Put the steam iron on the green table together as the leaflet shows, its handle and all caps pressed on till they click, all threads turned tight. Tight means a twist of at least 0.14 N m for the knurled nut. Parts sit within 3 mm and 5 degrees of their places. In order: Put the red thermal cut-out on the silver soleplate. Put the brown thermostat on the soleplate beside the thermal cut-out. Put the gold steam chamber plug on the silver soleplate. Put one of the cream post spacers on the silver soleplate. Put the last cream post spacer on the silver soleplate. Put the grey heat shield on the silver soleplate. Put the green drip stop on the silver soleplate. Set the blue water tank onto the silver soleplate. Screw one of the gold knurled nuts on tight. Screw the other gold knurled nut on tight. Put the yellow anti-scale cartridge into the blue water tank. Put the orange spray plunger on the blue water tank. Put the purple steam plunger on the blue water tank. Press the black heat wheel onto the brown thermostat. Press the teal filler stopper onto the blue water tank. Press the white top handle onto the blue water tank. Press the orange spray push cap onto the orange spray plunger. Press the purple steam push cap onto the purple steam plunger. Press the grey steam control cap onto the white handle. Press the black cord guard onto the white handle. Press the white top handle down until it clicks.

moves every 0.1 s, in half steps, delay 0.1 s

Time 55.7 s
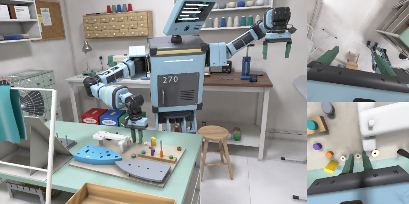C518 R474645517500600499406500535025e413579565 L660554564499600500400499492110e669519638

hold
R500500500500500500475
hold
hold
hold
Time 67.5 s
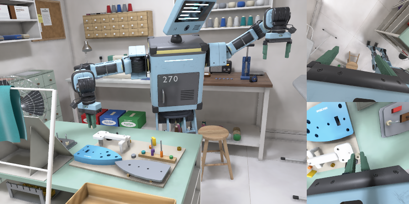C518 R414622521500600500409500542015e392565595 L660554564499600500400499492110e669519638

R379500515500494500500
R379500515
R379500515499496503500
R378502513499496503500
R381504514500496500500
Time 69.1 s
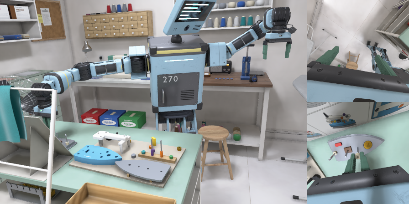C518 R358626529500600500406500535015e391563599 L660554564499600500400499492110e669519638

R500512500
R500512500
R500510500
R500506500
hold
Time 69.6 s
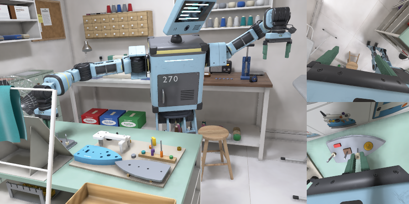C518 R358630529499600499406500534015e391564599 L660554564499600500400499492110e669519638

hold
R499514498
R499530498
R500538500
R499540498
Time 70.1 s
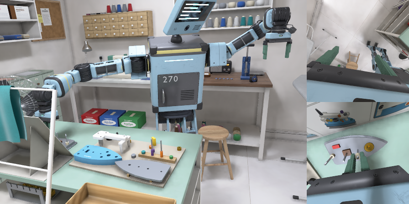C518 R358635529499600499406500534015e391565598 L660554564499600500400499492110e669519638

R499538498
R499536498
R499528498
R499520498
hold
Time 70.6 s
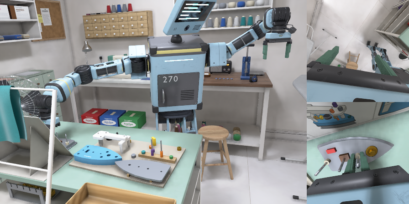C518 R358642529499600499406500534015e392568596 L660554564499600500400499492110e669519638

R499504498
hold
hold
R499502498500500500510
R499502498500500500507
hold
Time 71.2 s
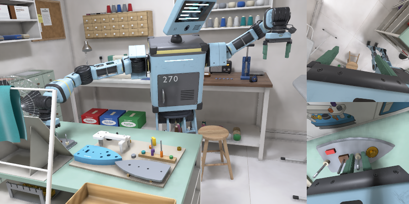C518 R358643529499600499406500534025e392568596 L660554564499600500400499492110e669519638

hold
R501490502
R501472502
R501450502
R501432502
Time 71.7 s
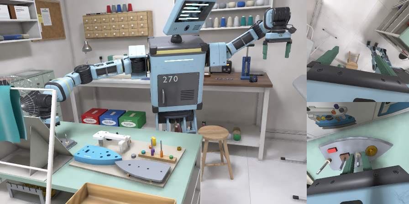C518 R358639529499600499406500534022e392567597 L660554564499600500400499492110e669519638

R513416494500510500500
R531404486500524500500
R555412472500536500500
R582434457502540499500
R600460449501540497500
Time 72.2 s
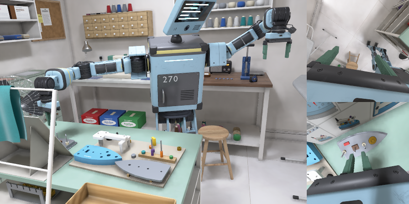C518 R367617525499600499415500552022e391562599 L660554564499600500400499492110e669519638

R606480443499540498500
R608490443500540500540e519502451
R609496444500540500540
R609498444500540500540
R609502444500540500540
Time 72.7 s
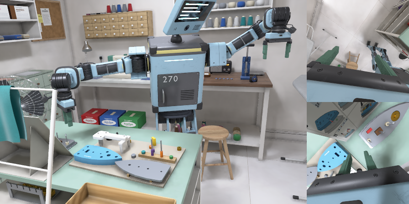C518 R395612509499600499439500579045e395563588 L660554564499600500400499492110e669519638

R608500443499540498540
R608500443499540498540
R608500443499540498530e550502432
R610500444500540500500
R608500443500540500500
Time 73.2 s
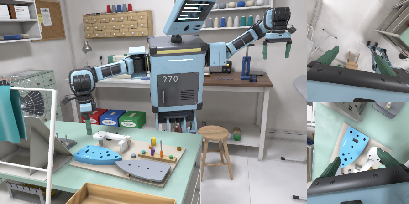C518 R427612492500600500476500597110e409565567 L660554564500600500400500492110e669519638

R608500443500540500500
R608500443500540500500
R609500444497538499500
R609502444497538499500e593492445
R609506444500540500500e608490447
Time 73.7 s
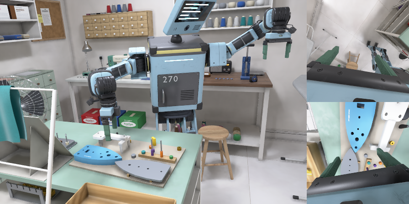C518 R454612478500600500509500600110e426566553 L660554564500600500400500492110e669519638

R601510446500538500500e611492454
R587522455500532500500e607498465
R562520467498524501500
R534520482498516501500
R512518492498508501500
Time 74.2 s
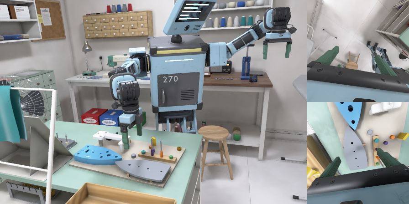C518 R476616466500600500538500593110e454564541 L660554564499600500400499492110e669519638

hold
hold
hold
hold
R501512502502500499500e499518498 L501508497
R501538502504500500500e494560492 L499526494503500501500e508532485
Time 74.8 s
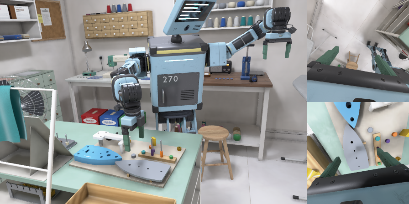C518 R477618466500600499540501592110e457565541 L660554564499600500400499492110e669519638

R501558502e485600487 L499546494504500500500e515562480
R500554500e483612488 L501550497e515578484
R498528496e491600491 L502536504e511572495
R499514498496500500500e505584491 L500524509497500499500e505558497
R502496499e516556497 L499506507496500500500e504534503
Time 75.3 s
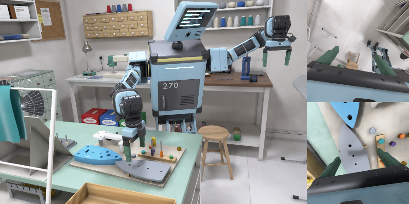C518 R477631466500600501540499592110e455593538 L660565564499600502400500492110e673537635

R501486497e518518500
R502494499500500500500e512502501
L500504500
hold
R500504500
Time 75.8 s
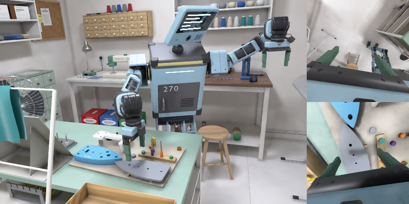C518 R477629466500600500540500592110e457595538 L660565564499600500400499492110e673538635

R500508491
R501518478
R502526471
R502534471498500501500
R500530482
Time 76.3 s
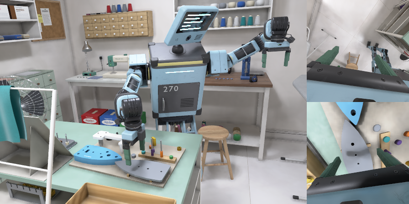C518 R477633461500600500540500592110e463591536 L660565564500600500400500492110e673538635

R498520492
R499510498
hold
hold
R500514500
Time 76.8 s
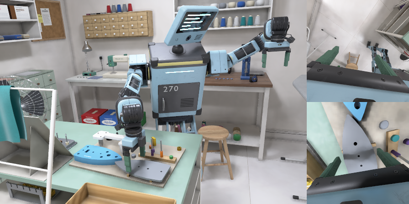C518 R477637459500600499540501592110e464591535 L660565564500600500400500492110e673538635

R502526499502500499500
R503528501
R500518500
R498512501
hold
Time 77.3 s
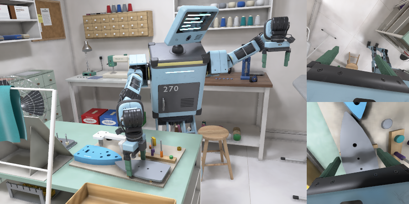C518 R477642459500600500540500592110e465592536 L660565564499600500400499492110e673538635

hold
R500500500500500500460
R500500500500500500460
R500500500500500500460
R500500500500500500490
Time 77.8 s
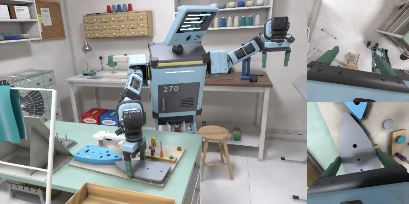C518 R477642459500600500540500592104e465592536 L660565564499600500400499492110e673538635

R500500500500500500490
R500500500500500500490
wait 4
R500496500
R498486501
R493460503
R482436509
R458424524500498500500
R430430540
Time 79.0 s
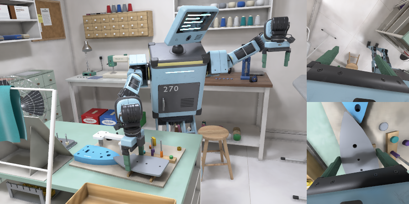C518 R475635460500600500540501592104e462591536 L660565564499600500400499492110e673538635

R409450552
R399468558e394520537
R396484560502498499500e383508546
R394494561e386500554
R394498561500498500500e388488564
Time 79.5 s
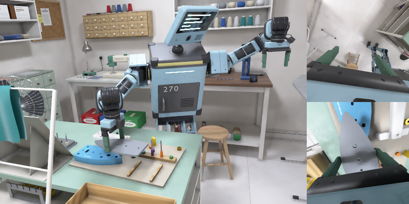C518 R452622474500600499538501592104e437596544 L660565564499600500400499492110e673538635

R394500561e389470570
R394500561e394458576
R392502562e411464575
R394500561502498499500e428476573
R394500561
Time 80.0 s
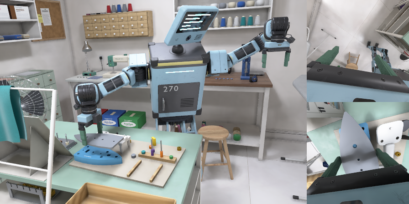C518 R421622492499600499537501593104e406588567 L660565564499600500400499492110e673538635

R394500561
R393496559
R396500560500498500500
R394500561
R394498561
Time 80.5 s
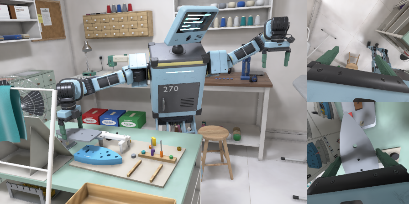C518 R395622507499600499536501593104e396584583 L660565564499600500400499492110e673538635

R395498558
R395500558500498500500
R397504559
R408508552
R423512543
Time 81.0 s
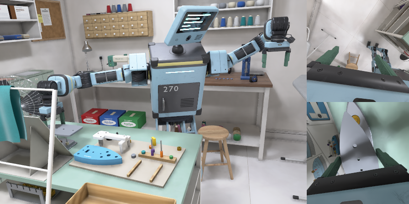C518 R365623525500600499535501594104e390575598 L660565564499600500400499492110e673538635

R453516527
R479516512
R495510503498500501500
hold
hold
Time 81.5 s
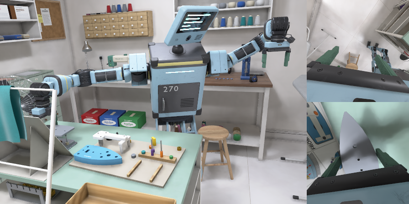C518 R356626530499600499535501594104e389574600 L660565564499600500400499492110e673538635

R500500500
hold
R500504500
R503508501502500499500
R503512501
R500512500
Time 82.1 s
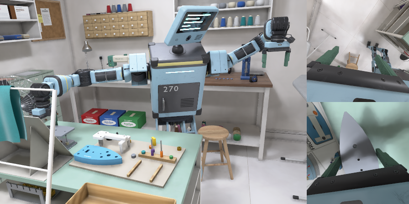C518 R356628530500600499535501594104e389574600 L660565564499600500400499492110e673538635

R500510500
R500508500
R500506500
R500502500
hold
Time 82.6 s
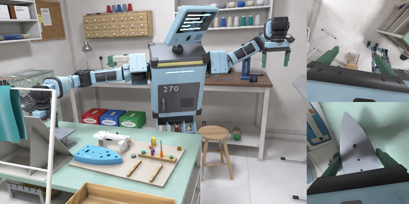C518 R356630530500600500535501594104e389575600 L660565564499600500400499492110e673538635

hold
R500514500
R500532500
R500540500
R500538500
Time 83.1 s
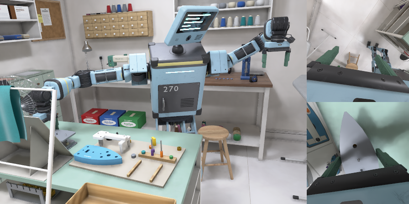C518 R356635530500600500535501594104e389575600 L660565564499600500400499492110e673538635

R500530500
R500522500
R500512500
hold
hold
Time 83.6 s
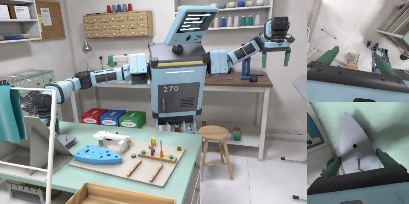C518 R356641530500600500535501594104e390577599 L660565564499600500400499492110e673538635

R500500500500500500510
hold
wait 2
R500498500
R500484500
R502466499
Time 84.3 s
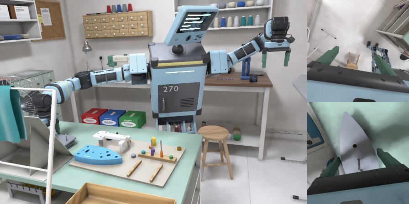C518 R356640530500600500535500594110e390576599 L660565564499600500400499492110e673538635

R510434498
R523410493
R552404484
R582418472
R603442465
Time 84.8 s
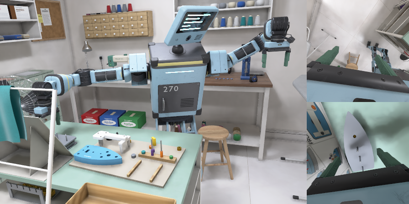C518 R364620527499600499535501594110e389573600 L660565564500600500400500492110e673538635

R616464461
R622484458
R622494458500500500460e515528453
R622500458502500499460e521528446
R624500457502500499460
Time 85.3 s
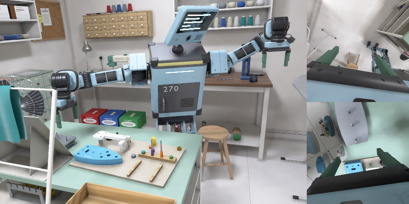C518 R392613517499600499535501594105e392578592 L660565564500600500400500492110e673538635

R624504457499500498460e531528435
R624502457499500498460e533512434
R622500458500500500464e537494432
R624500457e542488429
R625500456e548490429
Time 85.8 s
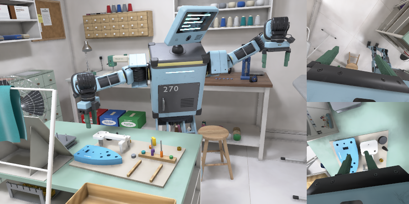C518 R425613506499600500535500594033e400583574 L660565564500600500400500492110e673538635

R624502457e554488428
R622498458e563488428
R624498457e570484432
R624502459e577486433
R624500457e587490435
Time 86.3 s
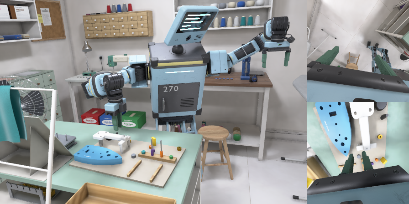C518 R462613493499600500535500594026e420578551 L660565564500600500400500492110e673538635

R624500457e595496440
R624500457e602492445
R623508460
R620514459
R615534459
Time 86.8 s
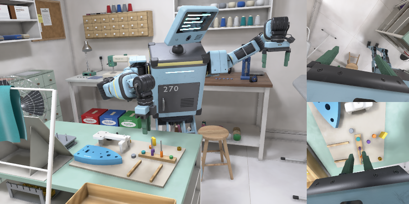C518 R492614482499600500535500594026e442577538 L660565564500600500400500492110e673538635

R603556465
R567580477
R530590488
R506574495
R499544498e497516504
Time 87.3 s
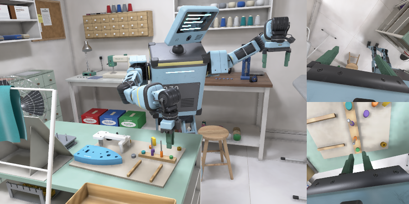C518 R514632474499600500535500594026e466584534 L660565564500600500400500492110e673538635

R497520499
hold
hold
hold
R500512500
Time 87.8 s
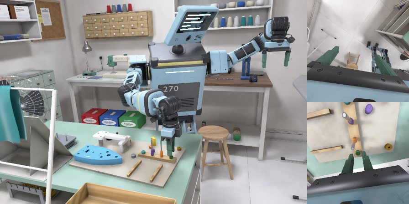C518 R513636474499600500535501594026e465585534 L660565564499600500400499492110e673538635

R501524502501498497500
R501528502
R500522500
hold
hold
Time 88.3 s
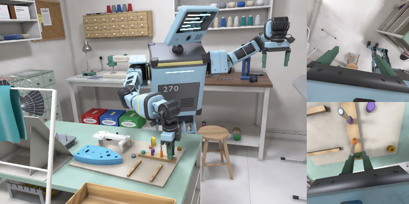C518 R514641474501600500534500594026e465588535 L660565564499600500400499492110e673538635

hold
R500500500500500500475
hold
hold
hold
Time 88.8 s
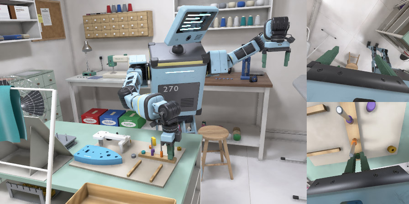C518 R514641474501600500534500594015e465588535 L660565564499600500400499492110e673538635

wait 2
R501474502
R501440502
R500402500
R493386503
R458402515e453454500
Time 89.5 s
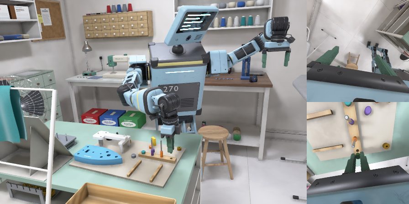C518 R513626474501600500534500594015e464580534 L660565564499600500400499492110e673538635

R418436528e412474510
R390468534e388496524
R381484538e386508534
R380498541e389510541
R382500540
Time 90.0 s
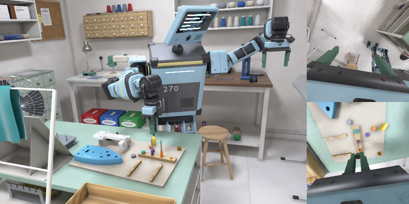C518 R493613482501600499534500594015e442577538 L660565564499600500400499492110e673538635

R380502541
R378502542
R380500541
R382502540
R384500539e429490569
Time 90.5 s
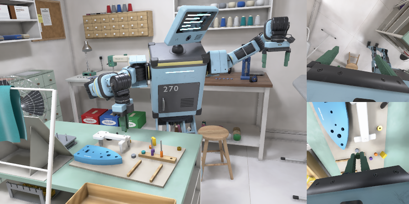C518 R457613494501600500534500594015e413579557 L660565564499600500400499492110e673538635

R382500540
R382500540
R382502540
R382500540
R382500540
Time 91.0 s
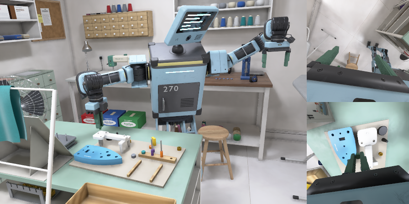C518 R429614504501600500534500594015e400577574 L660565564499600500400499492110e673538635

R382500540
R384500539
R384500539
R382500540
R382500540
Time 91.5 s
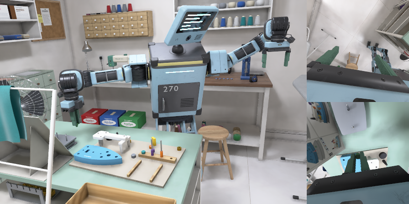C518 R394614516501600500534500594015e391573594 L660565564499600500400499492110e673538635

R384502539
R384506539499502503500
R384514539
R390532539
R399550534
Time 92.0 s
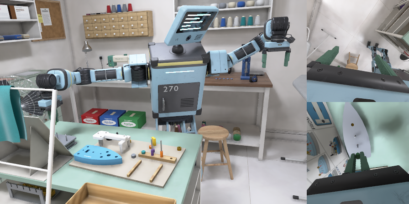C518 R366615526500600500535500594015e390572599 L660565564499600500400499492110e673538635

R423568525
R453576513
R478564506
R494540501
R500518500
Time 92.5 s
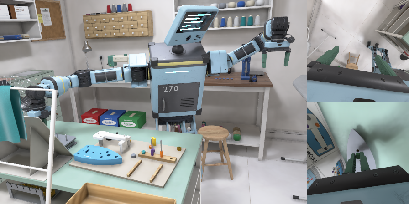C518 R348633533500600500535500594015e390575598 L660565564499600500400499492110e673538635

hold
hold
hold
R500502500
R500508500
R500512500502498499500
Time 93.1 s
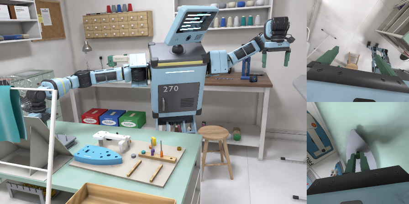C518 R348635533500600500535500594015e390575598 L660565564499600500400499492110e673538635

R500512500
R499510498500500500500
R500510500
R500512500
R500512500
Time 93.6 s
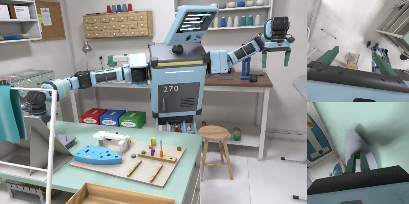C518 R348637533500600500534500594015e390576597 L660565564499600500400499492110e673538635

R500510500
R500508500
hold
R500500500
hold
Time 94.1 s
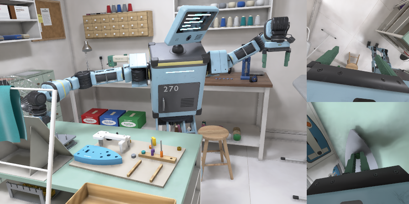C518 R348638533500600500534500594015e390576597 L660565564499600500400499492110e673538635

hold
hold
hold
hold
R500502500500500500510
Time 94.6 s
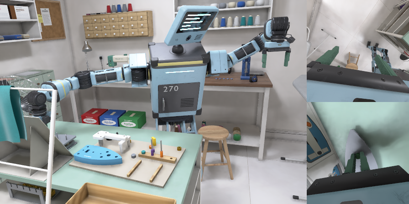C518 R348638533500600500534500594015e390576597 L660565564499600500400499492110e673538635

R500502500500500500508
hold
hold
R500496500
R500484500
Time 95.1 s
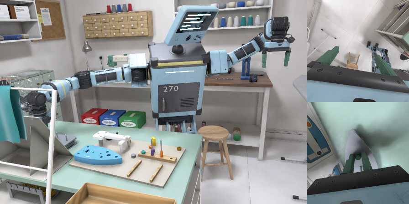C518 R348639533500600500534500594023e390576597 L660565564499600500400499492110e673538635

R500470500
R500454500
R511444499
R549440492
R590446484500502500500
